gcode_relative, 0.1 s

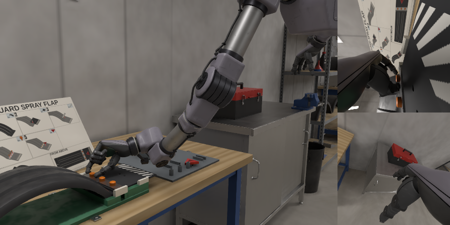R 428 -294 359, 0 0 -100, 100 0 0, 96, tips 15 -12 123, 26 105 124, 5 106 125, -16 106 122, -40 102 103. L 245 706 55, -41 71 -57, -70 -65 -30, 12, tips 14 -28 124, 22 -66 126, 5 -44 66, -12 -41 60, -27 -39 54. Base. Camera -721 788 409, 93 -33 -17, -33 -94 0

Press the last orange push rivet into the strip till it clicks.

T2 G91 G1 X0.3 Y0.1 Z0.6 A0.0 B0.0 C0.0 S17.3
T2 M100 (thumb) 0.8 1.1 0.2
T2 M100 (middle) 0.0 -0.1 2.0
T2 M100 (ring) 0.1 0.1 1.6
T2 M100 (little) 0.1 0.4 1.6
